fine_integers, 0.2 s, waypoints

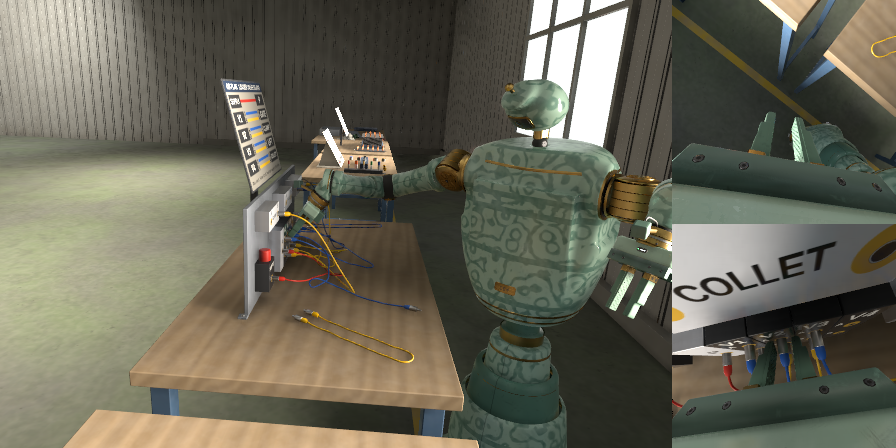R 394 -612 987, 40 -43 -81, -74 -67 -1, 22. L 386 332 1069, 38 -15 -91, -38 -93 0, 25. Base. Camera 1324 546 1429, -67 -69 -27, -72 69 4
39411,-61234,98698,25389,-11275,8334,2232,38591,33206,106928,29448,-5750,6256,2466,0,0,0

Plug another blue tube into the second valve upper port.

39190,-61078,98658,25323,-11377,8308,32,38579,33190,106936,29450,-5752,6256,2466,5,-9,-1
